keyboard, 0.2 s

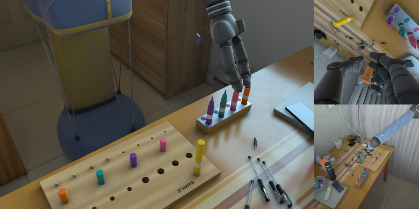R 217 458 646, 31 82 -47, 41 33 85, 11, tips 0 -18 177, 15 16 178, -15 16 178. Base. Camera 686, 0 64 77, 100 0 0

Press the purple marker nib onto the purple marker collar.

> a4 f4 w6 i2 q6 j5
